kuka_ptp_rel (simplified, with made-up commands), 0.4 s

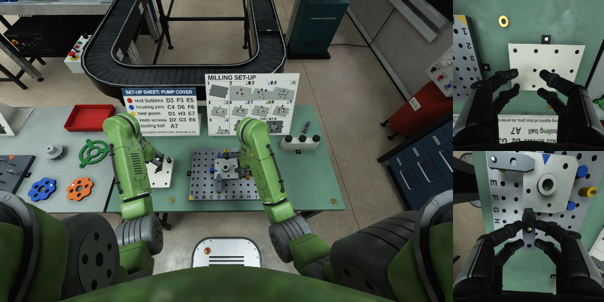R joints -20 -10 33 94 108 161 121, 417 -78 114, 0 -1 -100, 99 12 0, 17, tips 18 -15 146, 18 17 146, -18 17 146, -18 -15 146. L joints 17 -22 59 75 123 144 17, 430 305 120, 0 0 -100, -1 100 0, 34, tips 18 25 147, 18 -25 147, -18 -25 147, -18 25 147. Torso joints 829. Base. Head 0 60. Camera 99 1 809, 50 0 -87, 0 -100 0

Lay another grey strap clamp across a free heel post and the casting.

R: PTP_REL {A1 -1.07, A2 4.46, A3 -11.69, A4 4.78, A5 7.48, A6 -8.18, A7 13.74}
R: GRIP(1.7)
L: PTP_REL {A1 0.03, A2 -0.04, A3 -0.01, A4 0.05, A5 0.03, A6 -0.03, A7 -0.01}
L: GRIP(34.4)
